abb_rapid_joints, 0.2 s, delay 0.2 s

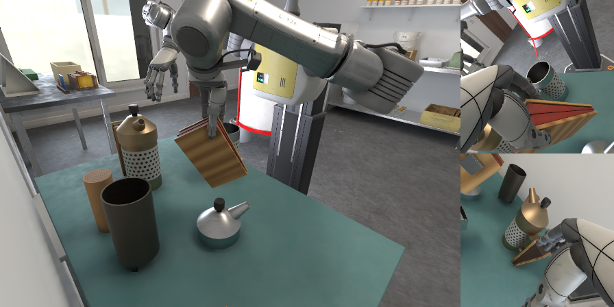R joints 89 73 -73 123 -105 62 -128, 523 -141 244, 0 0 -100, 91 42 0, 103, tips 9 -8 133, 25 111 135, 6 111 135, -11 111 131. L joints 71 56 -44 90 125 -104 -76, 598 224 254, 2 -2 -100, 70 72 0, 45, tips 13 -18 134, 25 -79 135, 7 -79 135, -11 -79 131. Torso joints 689. Camera 920 630 461, -60 -65 -47, -75 66 4
T_ROB_R: MoveAbsJ [88.5,72.8,-73.2,123.4,-104.7,62.0,-127.7], vmax, fine, tool0;
T_ROB_R: g_MoveTo 102.6;
T_ROB_R: Set_thumb [9.1,-8.1,133.1];
T_ROB_R: Set_index [25.3,110.6,135.4];
T_ROB_R: Set_middle [6.2,110.9,135.4];
T_ROB_R: Set_ring [-11.2,111.0,131.5];
T_ROB_L: MoveAbsJ [71.2,56.1,-43.9,90.1,125.0,-104.0,-76.5], vmax, fine, tool0;
T_ROB_L: g_MoveTo 45.1;
T_ROB_L: Set_thumb [13.1,-17.6,134.1];
T_ROB_L: Set_index [25.3,-78.6,135.5];
T_ROB_L: Set_middle [6.9,-79.2,135.0];
T_ROB_L: Set_ring [-11.0,-79.0,131.3];
Set_torso [688.8];

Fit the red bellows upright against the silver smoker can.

T_ROB_R: MoveAbsJ [88.9,73.0,-73.2,123.3,-104.2,62.0,-127.9], vmax, fine, tool0;
T_ROB_R: g_MoveTo 102.5;
T_ROB_R: Set_thumb [8.8,-7.5,133.0];
T_ROB_R: Set_index [25.2,110.8,135.9];
T_ROB_R: Set_middle [6.2,111.1,135.4];
T_ROB_R: Set_ring [-11.2,111.2,131.4];
T_ROB_L: MoveAbsJ [76.1,51.3,-49.3,85.8,128.3,-105.1,-103.4], vmax, fine, tool0;
T_ROB_L: g_MoveTo 30.3;
T_ROB_L: Set_thumb [16.1,-59.6,121.1];
T_ROB_L: Set_index [22.8,-52.9,127.5];
T_ROB_L: Set_middle [6.5,-67.5,131.8];
T_ROB_L: Set_ring [-11.1,-72.1,129.7];
Set_torso [684.9];
